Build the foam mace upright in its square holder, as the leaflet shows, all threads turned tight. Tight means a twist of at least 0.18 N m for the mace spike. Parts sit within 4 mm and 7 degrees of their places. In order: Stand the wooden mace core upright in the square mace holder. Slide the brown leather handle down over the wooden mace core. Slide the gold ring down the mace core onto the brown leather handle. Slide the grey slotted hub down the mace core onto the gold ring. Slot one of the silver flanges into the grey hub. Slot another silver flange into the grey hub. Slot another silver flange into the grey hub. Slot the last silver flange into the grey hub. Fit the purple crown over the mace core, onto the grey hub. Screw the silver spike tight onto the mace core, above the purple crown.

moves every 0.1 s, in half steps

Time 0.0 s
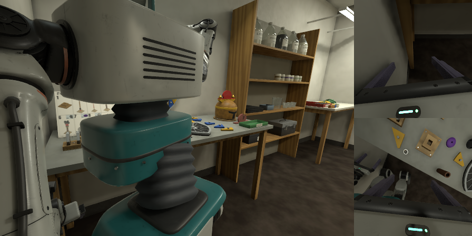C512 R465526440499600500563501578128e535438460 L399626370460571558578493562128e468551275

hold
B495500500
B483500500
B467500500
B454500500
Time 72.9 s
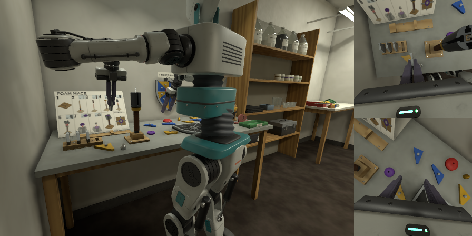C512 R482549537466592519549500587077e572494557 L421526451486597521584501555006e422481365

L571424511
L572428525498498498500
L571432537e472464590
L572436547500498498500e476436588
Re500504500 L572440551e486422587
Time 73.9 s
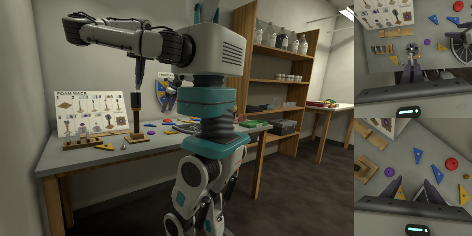C512 R482549537466592519549500587077e572493557 L450502471486597519582501558006e416458400

L497510508
hold
hold
L500508498
L502516498500500502500
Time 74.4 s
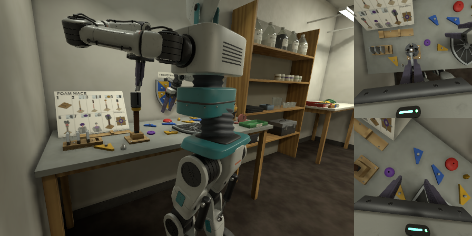C512 R482549537466592519549500587077e572493557 L450504471486597519582501558006e416459401

L502518500
L500514502
L500512500
L500510500
L500506500
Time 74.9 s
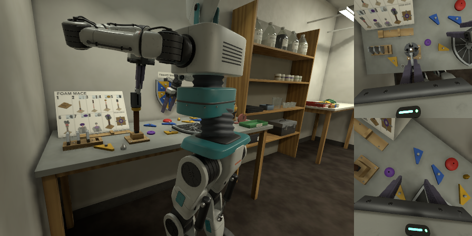C512 R482549537466592519549500587077e572493557 L450508472485597520582501558006e416461401

hold
hold
L500518500
L500538500
L500548500
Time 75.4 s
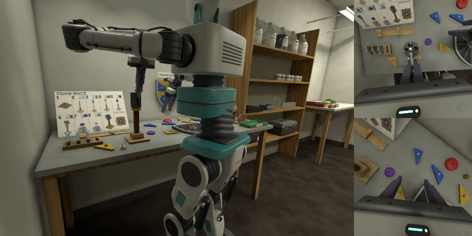C512 R482549537466592519549500587077e572493557 L450513472485597519582501558006e415463400

L500550500
L500546498
L500538500
L500530500
L500520500
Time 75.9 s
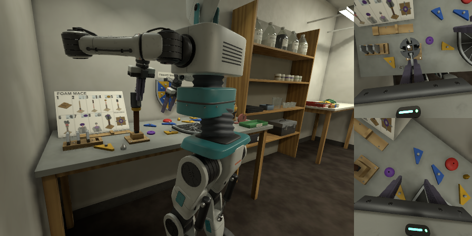C512 R482549537466592519549500587077e572493557 L450524472485597520582501558006e415469399

L500510500
hold
hold
L500502500500500500523
hold
hold
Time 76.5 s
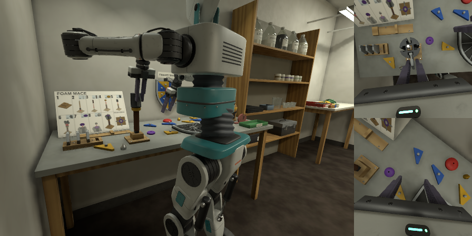C512 R482549537466592519549500587077e572493557 L450525472484597520582501558028e415470399

hold
hold
hold
L502490498
L504474494
L507452489498500498500
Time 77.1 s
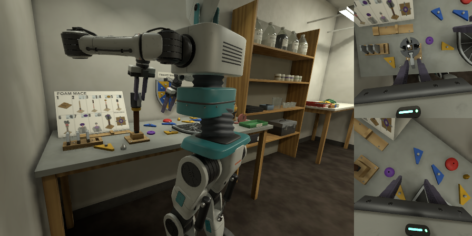C512 R482549537466592519549500587077e572493557 L450522471485597520582501558029e415469399

L511428485496502496500e502456500
L501416480494502496500
L482414473494502496500
L454436471494502494500e507464457
L424474475492502495500e504484444
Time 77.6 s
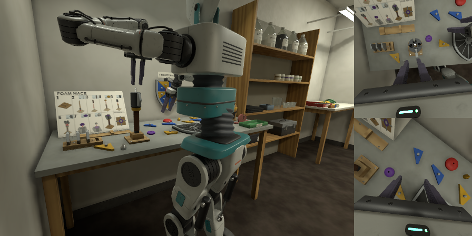C512 R482549537466592519549500587077e572493557 L447502465489598516583501556029e416458394

L406508481494502494500e502514448
L403530485494502496500e501526456
L409544486494500498500
L415554488494500498500
L419564490496502498500
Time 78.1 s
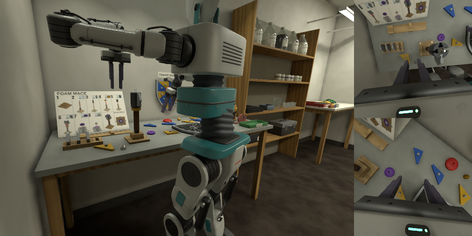C512 R482549537466592519549500587077e572493557 L422510460494599509583500555029e417463382

L425572489496502498500
L433578491496502498500
L439582490496502498500
L441584492496500498500
L441584492496500498500
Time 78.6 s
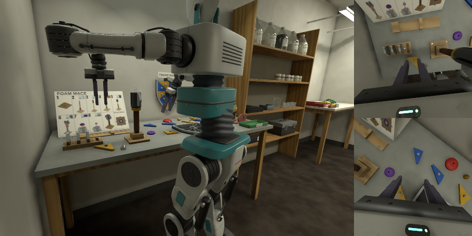C512 R482549537466592519549500587077e572493557 L403531457497600505584500554029e417472380

L443584492496502498500
L445582494496502500500
L449574494496502500500
L458564495
L466550496498500500500
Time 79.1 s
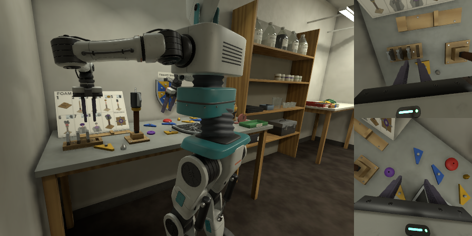C512 R482549537466592519549500587077e572493557 L389553455499600501585500552029e416479385

L476536498498500498500
L484522499
hold
hold
L500500500
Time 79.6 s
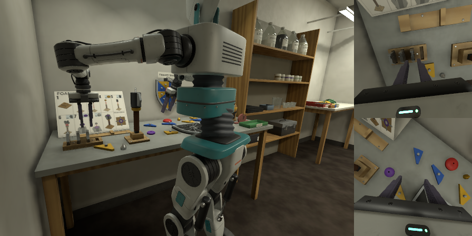C512 R482549537466592519549500587077e572493557 L385558455500600500585500552029e416481387

hold
L500508500
L500522500
L500538500
L502548500
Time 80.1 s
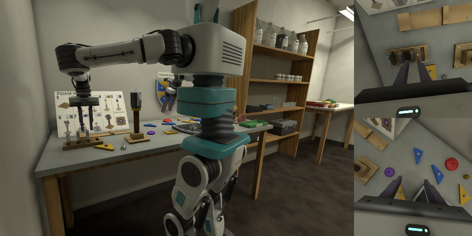C512 R482549537466592519549500587077e572493557 L385564455500600500585500552029e417483388

L500548500500502500500
L500542500
L500534500e501506508
L500528500
L500516500500500502500
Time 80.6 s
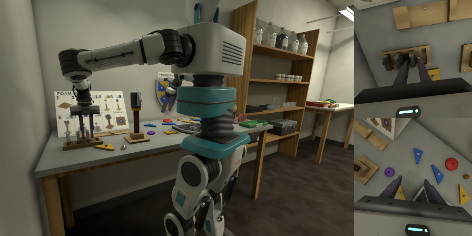C512 R482549537466592519549500587077e572493557 L385574455500600500586500552029e417487390

L500508500
hold
hold
hold
L500500500500500500471
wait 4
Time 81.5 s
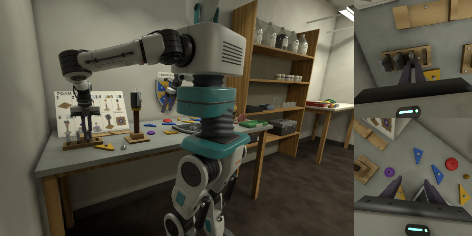C512 R482549537466592519549500587077e572493557 L385575455500600500586500552011e417487390

hold
hold
hold
L500490500
L500470500
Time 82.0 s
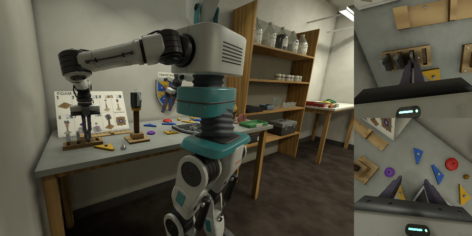C512 R482549537466592519549500587077e572493557 L385573455500600500586500552007e417487390

L500448502500494500500
L502432502500486500500
L506418506500478498500
L513406515500472498500
L522402527498470500500
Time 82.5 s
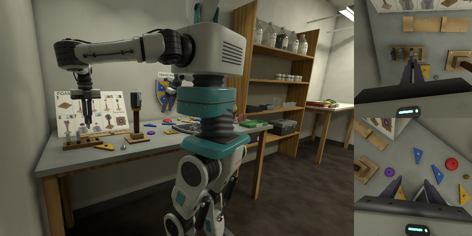C512 R482549537466592519549500587077e572493557 L387551457500600500574500567007e416480388

L531406536500468500500e494464523
L537412543500468498500e494464532
L544418551500468498500e497470538
L546422555500470500500e497472548
L548422557500470500500e500472554
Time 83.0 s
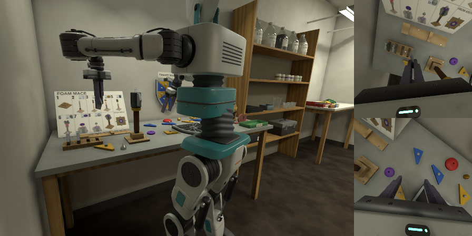C512 R482549537466592519549500587077e572493557 L398528471499600500551500586007e415471397

L548424557500468500500e504466554
L550428555500468500500
L554432548500468500500
L557440542502466498500
L561452534502464498500e510460531
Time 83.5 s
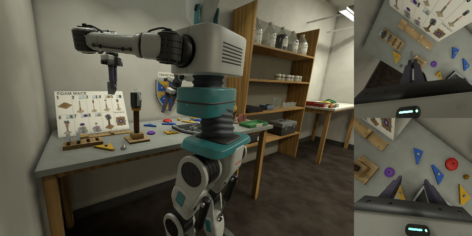C512 R482549537466592519549500587077e572493557 L413509484500600500522500598007e417463411

L562462526500464500500e512456523
L562468520500464500500e511462519
L563476516500464498500e511464513
L563482510500464498500
L565486507500464500500
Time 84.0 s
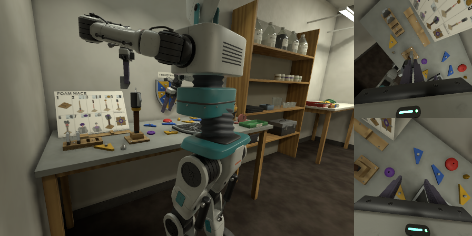C512 R482549537466592519549500587077e572493557 L431502489500600500487500599007e420452416

L567488505502464500500
L566490503502464500500
L564490503500464498500
L564490503500466498500
L558496502500468500500
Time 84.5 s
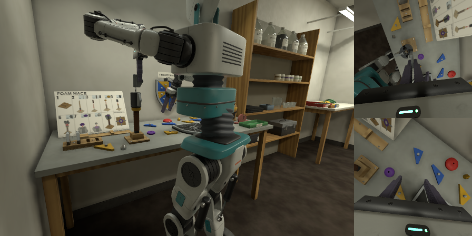C512 R482549537466592519549500587077e572493557 L449499490499600501455499589007e422448421

L548504497500470500500
L528512492500478498500
L505522490500488498500
L495522492
L496510496
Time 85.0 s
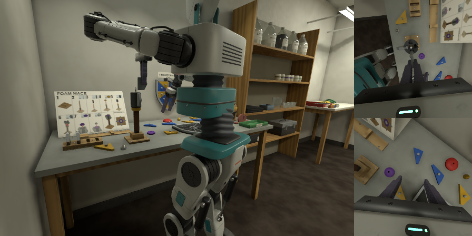C512 R482549537466592519549500587077e572493557 L453503488500600500443500582007e422449421

hold
hold
hold
L500508502500498502500e502494502
L500516502498496502500
L500516502500496502500
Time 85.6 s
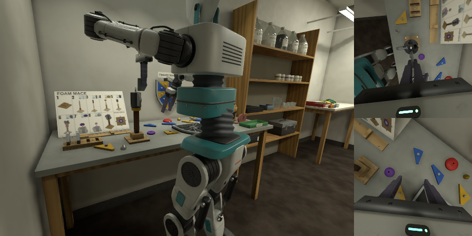C512 R482549537466592519549500587077e572493557 L453505488499600500442500582007e422449421

L498514500
L498512498500500500500
L500510500
L502506502
hold
